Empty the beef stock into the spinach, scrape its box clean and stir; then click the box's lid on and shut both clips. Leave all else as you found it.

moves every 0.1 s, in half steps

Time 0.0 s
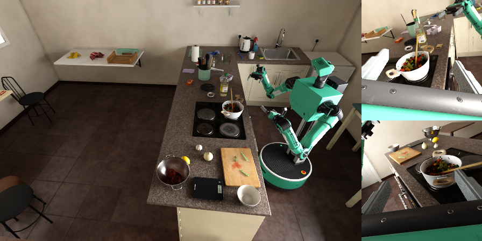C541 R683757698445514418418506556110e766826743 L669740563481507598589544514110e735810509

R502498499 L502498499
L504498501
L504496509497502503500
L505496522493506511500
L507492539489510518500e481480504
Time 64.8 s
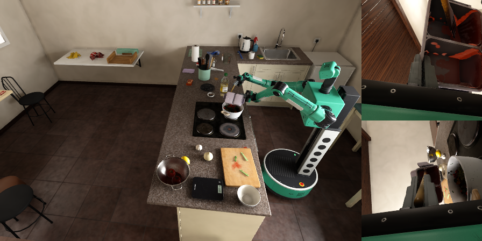C541 R632765694429509430503599510009e759794734 L636759642411462476476585454003e699714590

R488464466523502489500
R490468467521502489500
R494472482518502492500
R500482498516502494500
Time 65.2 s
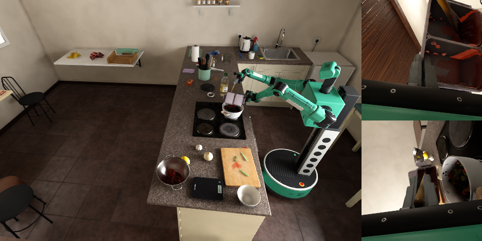C541 R630759690430524433509596525009e754782737 L636759642410463476477586454003e699714590

R504488507516502494500
R508488510518502492500
R507486512523502489500
R507486514526502488500
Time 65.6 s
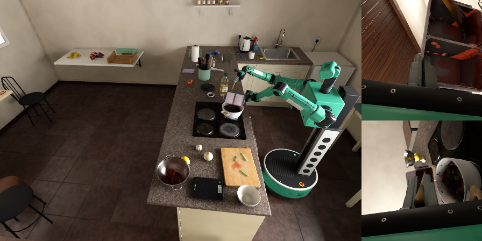C541 R631756692431535436514592535009e754775738 L636759643410464476478586454003e699714589

R513510522514502493500
R518534527500502498500
R515532522498500501500
hold
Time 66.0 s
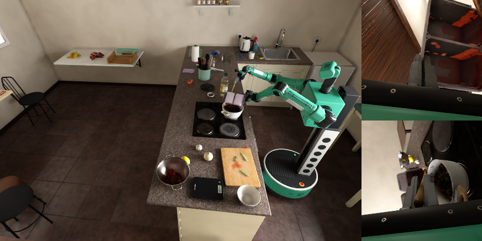C541 R633761698432537437516591537009e757775740 L637759643410463477476586454003e699714590

R503496497
hold
hold
hold
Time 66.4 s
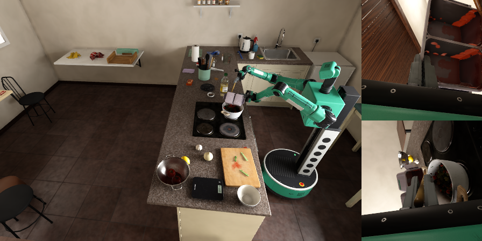C541 R633761697432538437516591538009e757775741 L636759643410463477476586454002e699714590

R531518509486500507500
R559540520472500512500
R574554526467500517500
R571552521467498517500
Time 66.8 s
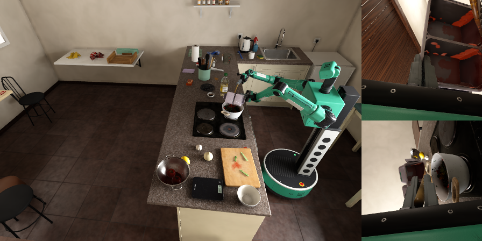C541 R645769702429520433507598520009e770785743 L637759643410463477476586454002e699714590

R567556512467498517500
R563554505468498515500
R561556502468498515500
R557552501470498515500
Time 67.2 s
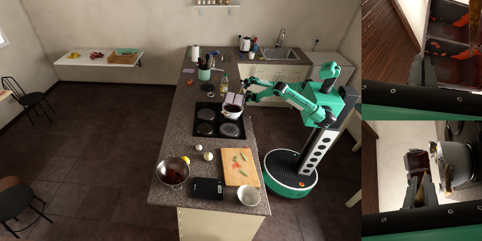C541 R657781704428496430497600497009e786802741 L636759642410463477476586454002e699714589

R537534499479500511500
hold
hold
hold
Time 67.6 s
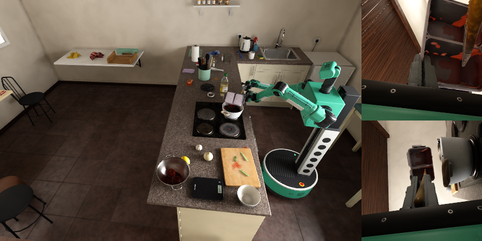C541 R660784704429489431493599491009e791809737 L636759643410463477476586454002e699714590

hold
hold
hold
hold
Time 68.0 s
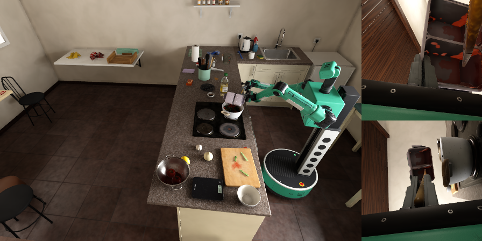C541 R660784704429489431493599491009e791809737 L636759643410463477476586454002e699714590

hold
hold
hold
hold
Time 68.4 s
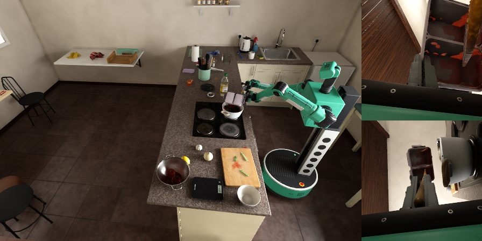C541 R660784704429489431494599491009e791809737 L636759643410463477476586454002e699714590

hold
hold
hold
hold
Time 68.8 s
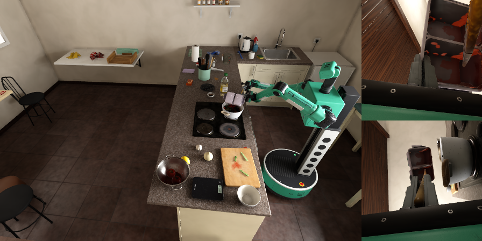C541 R660784704429489431494599491009e791809737 L636759643410463477476586454002e699714590

hold
hold
hold
hold
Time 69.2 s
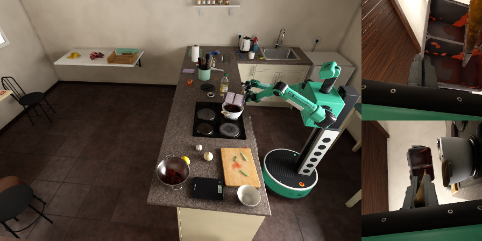C541 R660784704429489431494599491009e791809737 L636759643410463477476586454002e699714590

hold
hold
hold
hold
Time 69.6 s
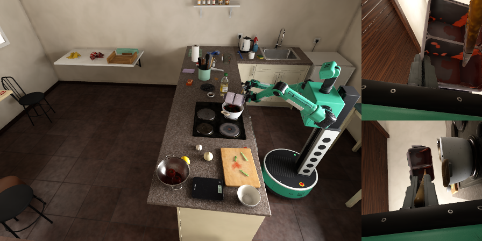C541 R660784704429489431494599491009e791809737 L636759643410463477476586454002e699714590

hold
hold
hold
hold
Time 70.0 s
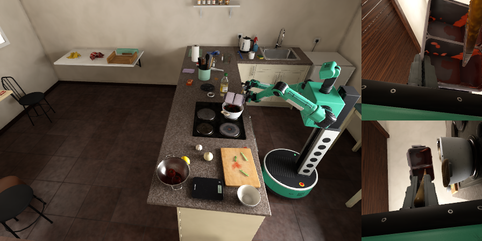C541 R660784704429489431494599491009e791809737 L636759643410463477476586454002e699714590

hold
hold
hold
hold
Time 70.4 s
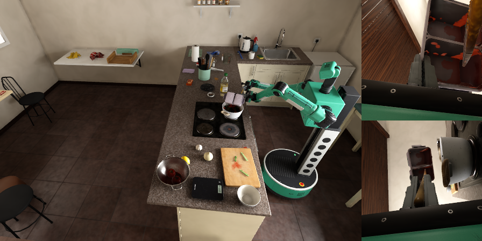C541 R660784704429489431494599491009e791809737 L636759643410463477476586454002e699714590

hold
hold
hold
hold
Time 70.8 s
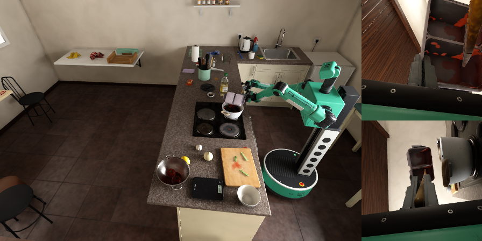C541 R660784704429489431494599491009e791809737 L636759643410463477476586454002e699714590

hold
hold
hold
hold
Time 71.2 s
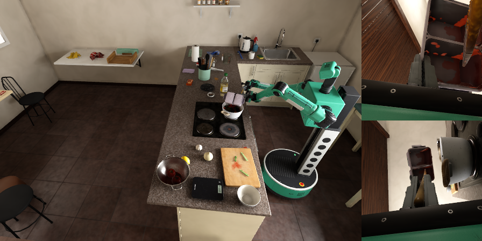C541 R660784704429489431494599491009e791809737 L636759643410463477476586454002e699714590

hold
hold
hold
hold
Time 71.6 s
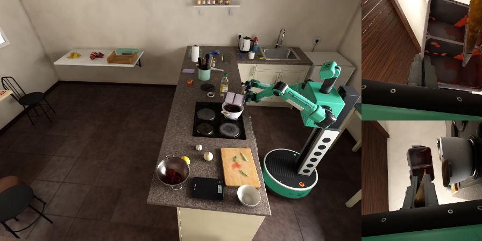C541 R660784704429489431494599491009e791809737 L636759643410463477476586454002e699714590

hold
hold
hold
hold
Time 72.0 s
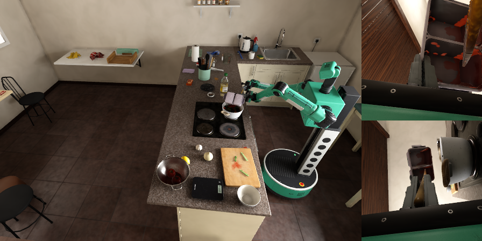C541 R660784704429489431494599491009e791809737 L636759643410463477476586454002e699714590

hold
hold
hold
R499492479498500501500
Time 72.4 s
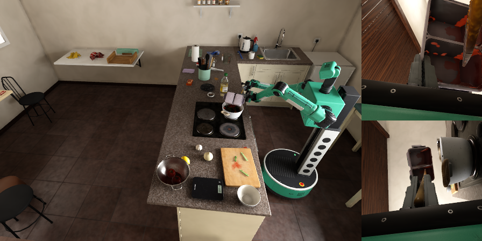C541 R660784703428489431493599491009e791809737 L636759643410463477476586454002e699714590

R493488459493500502500
R479484441
R465484432498500501500
R456482426500500502500
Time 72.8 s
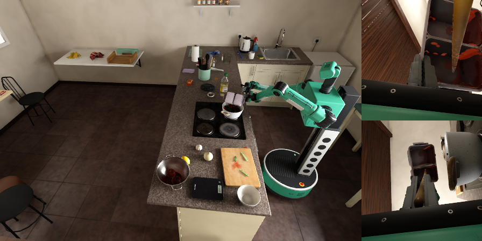C541 R655782691429486431492599488009e785811734 L636759643410463477476586454002e699714590

R457480430502500500500
R474462453514500495500e459460517
R492444475526500488500e472418547
R499432485528500486500e477398554
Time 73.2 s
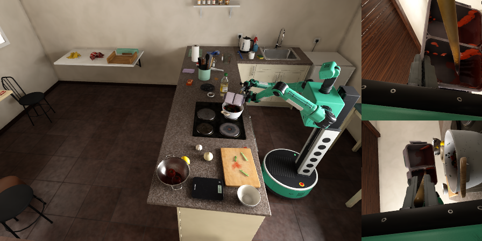C541 R649774683428500430498600502009e777802738 L636759642411462477476585453003e699714590

R498432483528500486500e471400542
R493436478528500486500
R492440475528502486500
R498458483523502489500
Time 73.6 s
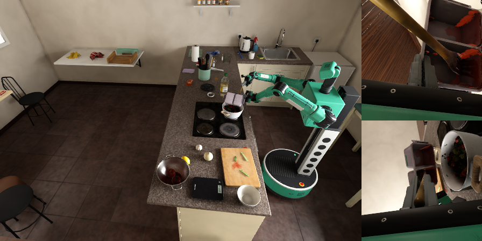C541 R648760681429521432508597522009e771781746 L636759642410462476477585453003e699714589

R503476497518502492500
R507490506514500491500
R506492510519500490500
R506488510523500489500
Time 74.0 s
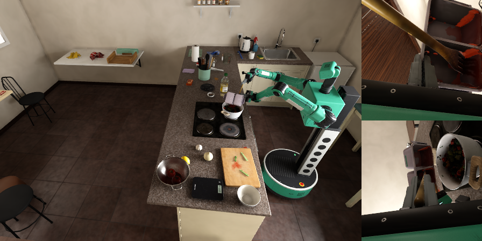C541 R649757683430531435513594531009e770774747 L636760643410464476477586454003e699714589

R507490514526500488500
R513512522514500491500
R522540530500500500500
R529556534484498508500
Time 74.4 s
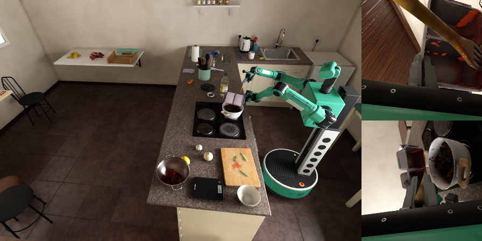C541 R652761688431535437515592535009e773771749 L636759642410463477477586454003e699714590

R533556535474498512500
R532550530468498515500
R529550525465500516500
R524550520465500516500
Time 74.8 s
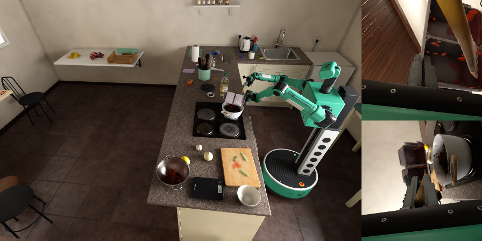C541 R658772695429512431504599513009e786784749 L636759643410463477476586454002e699714590

R523552516465500518500
R520550511465500518500
R516548502467500517500
R501524469479500509500
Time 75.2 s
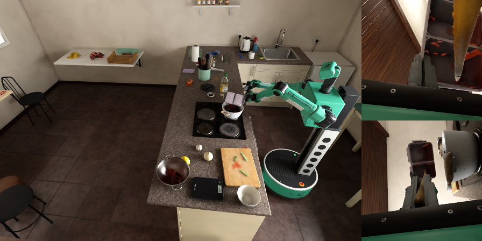C541 R662783697428487431493599489009e792804740 L636759643410463477476586454002e699714590

R485498435
R477482416
R476480420
R485468441512498495500
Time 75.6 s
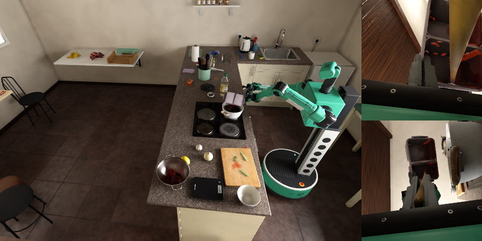C541 R657780682427488433493599489009e787807738 L636759642410462476477585454003e699714590

R494454466523496489500
R497444479528494486500
R497446479528494486500
R501460486523496489500
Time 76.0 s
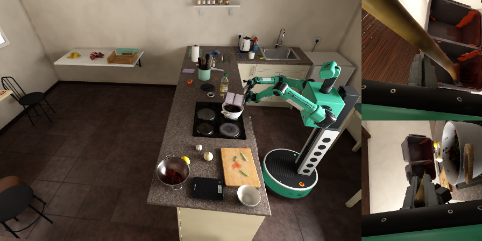C541 R655769679427508432502600509009e781785748 L636759642411462476477585453003e699714589

R509478498519496490500
R511486507517496490500
R514488512519496490500
R515486514524496487500
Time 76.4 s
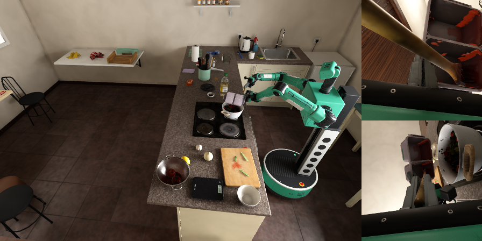C541 R657766682428518433507598519009e782776751 L637760643410463476477586454003e699714590

R519488517526496486500
R519510525516498492500
R516534528502498499500
R511534521
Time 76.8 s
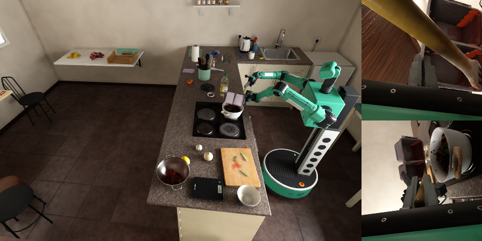C541 R660768687429523433509597524009e786773752 L636759643410463477477586454002e699714589

R504516507
hold
R501496496
hold
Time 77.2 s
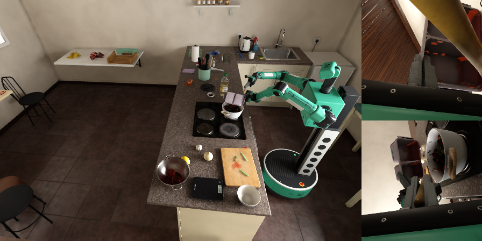C541 R660769687430525434510596526009e786773752 L636759642410463477476586454002e699714590

hold
R485496527491500504500
R469494552484500508500
R459496566479500509500
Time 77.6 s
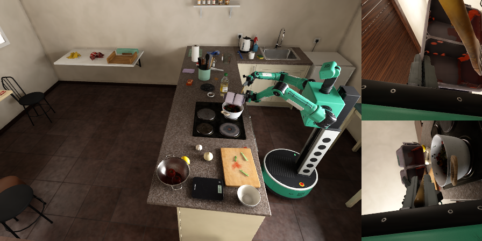C541 R656769695429518432507598519009e785776751 L636759643410463477476586454002e699714590

R459496566479500511500
R458494562479500511500
R461494550481500510500
R467494509488500505500
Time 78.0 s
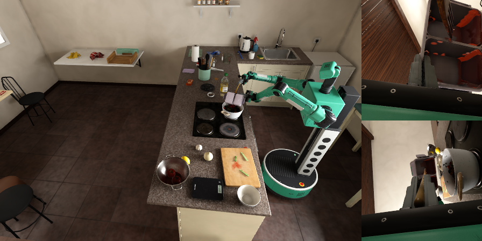C541 R648769706429504430501600506009e779785747 L636759643410463477476586454002e699714590

R476496463
R480496438
R483496434
R482496438
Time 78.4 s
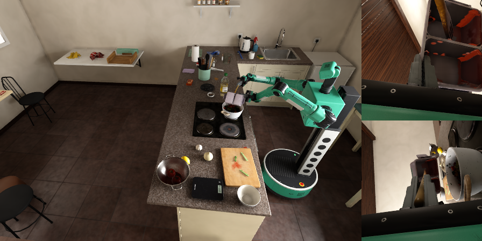C541 R642769696428503431500600504009e773787744 L636759642410463476476586454002e699714590

R482494440
R487482452509498496500
R492466463521498491500
R493454468523496489500
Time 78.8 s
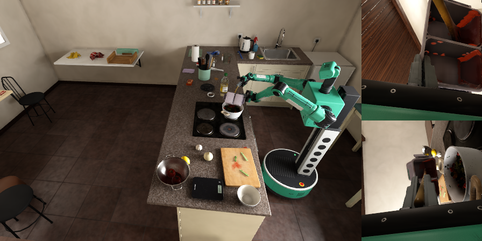C541 R639765687428513432505599515009e768780745 L636759642411462476476585453002e699714590

R493458469521496489500
R498468483519498490500
R503480495516498492500
R507490504514498491500
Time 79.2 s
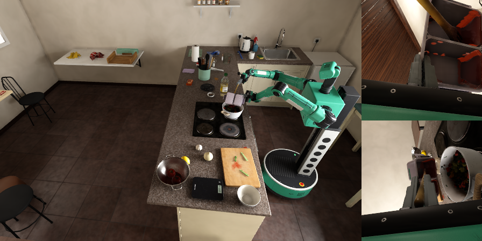C541 R638758686429526435510596526009e765768746 L636760642410464476478586454003e699714590

R510490509517498490500
R512488509524498487500
R514488510526498488500
R516512520516498494500
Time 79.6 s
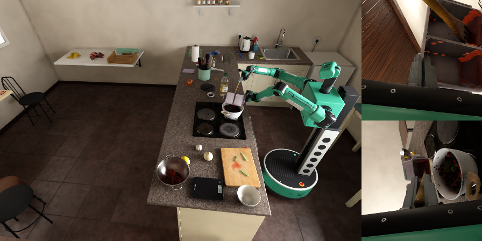C541 R640756688431537438516592537009e765761747 L636760642410464476478586454003e699714589

R516536535500498500500
R513544550484498506500
R509532558477498511500
R504522559472500514500
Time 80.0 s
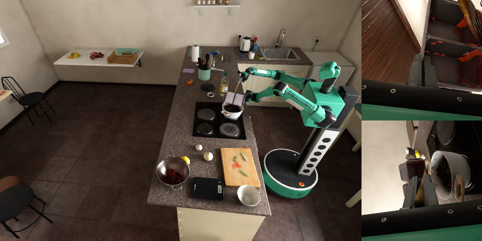C541 R643763700430526433511596526009e770769749 L636759643410463477476586454002e699714590

R503520554470500515500
R500520549467500517500
R496522540470500515500
R485514504481500510500
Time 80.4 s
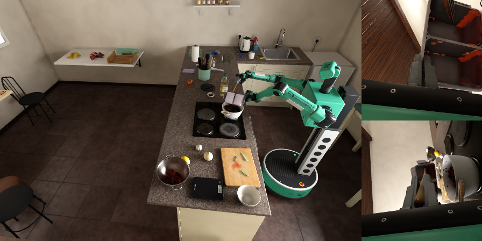C541 R642769709428504430500600505009e774782746 L636759643410463477476586454002e699714590

R474504465493500504500
R468496443
R469496441
R468494443
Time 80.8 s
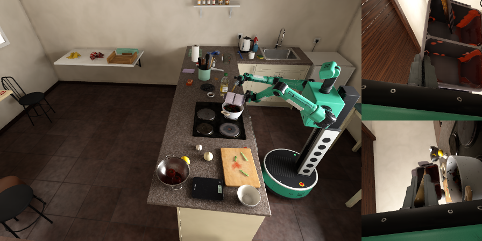C541 R635769699429502430499600504009e767785743 L636759642410463477476586454002e699714590

R469494447
R477482458510500494500
R488466466519502490500
R492454471523502489500
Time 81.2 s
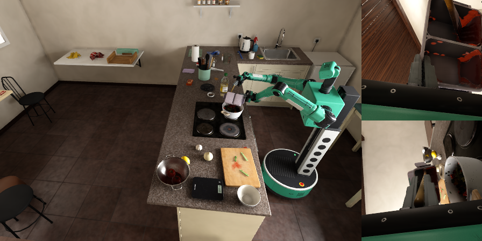C541 R631766692429511431504599512009e761778742 L636759642411462476476585453002e699714590

R492458471523502489500
R496468485519502490500
R500482498516502494500
R504490507516502494500
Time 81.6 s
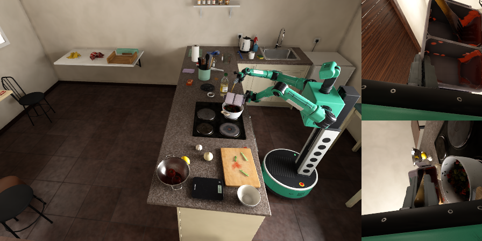C541 R630758690430526433510596527009e758767743 L636760642410464476478586454002e699714590

R508490510518502492500
R507488512523502489500
R507488514526502488500
R511510523514502491500
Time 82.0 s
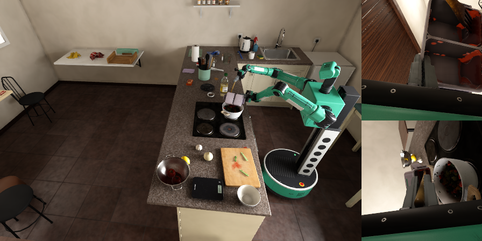C541 R631755693432538438516591538009e758759744 L636759642410464476478586454003e699714589

R518534529502502499500
R515534522498500501500
hold
hold
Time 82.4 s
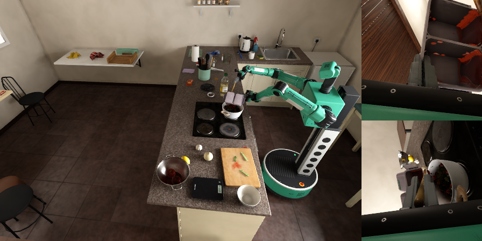C541 R633761697432538437516591537009e761762745 L636759643410462477476586454002e699714590

hold
hold
hold
R525522514486500507500
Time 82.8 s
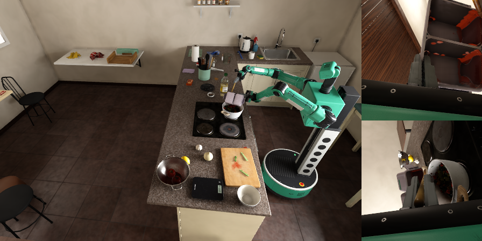C541 R633761697432537437515592537009e761762745 L636759643410463477476586454002e699714590

R547546528474500514500
R559562537467500517500
R557560530467498517500
R550562522468498515500
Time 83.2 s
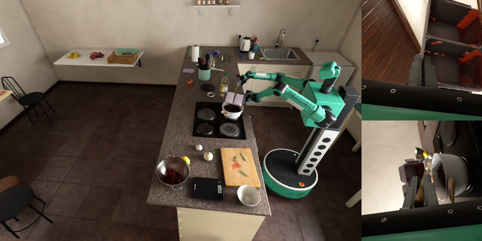C541 R645774704429514431505599515009e775777748 L637759643410463477476586454002e699714590

R548564516468500515500
R545562511467500517500
R541560508470500515500
R526538504479498509500
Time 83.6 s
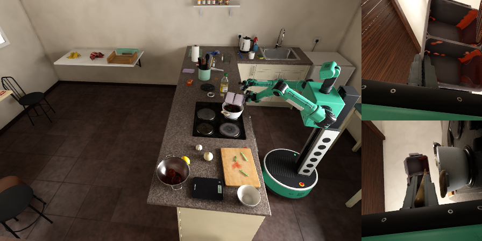C541 R654787707428491431495600493009e786794745 L636759643410463477476586454002e699714589

R510512500493500504500
R501496496500500502500
hold
hold
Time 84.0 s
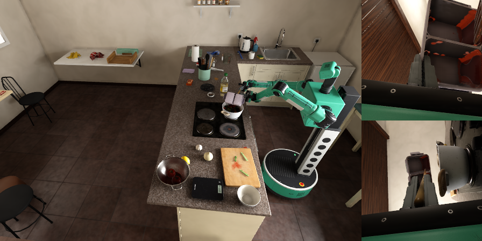C541 R654788707428489431493599491009e787797743 L636759643410463477476586454002e699714590

hold
hold
R503498497
hold
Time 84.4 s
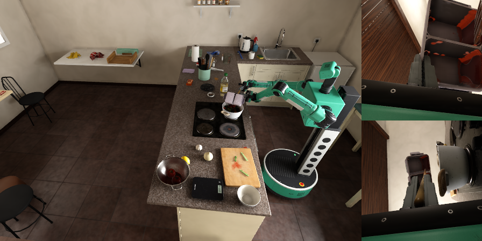C541 R654788707428489431494599491009e787797743 L636759643410463477476586454002e699714590

hold
hold
hold
hold
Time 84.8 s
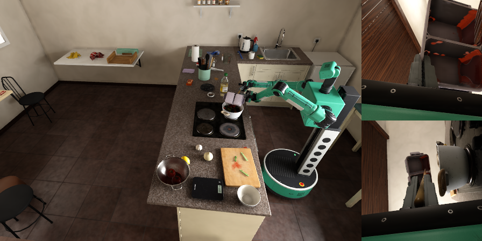C541 R654788707428489431494599491009e787797743 L636759643410463477476586454002e699714590

hold
hold
hold
hold
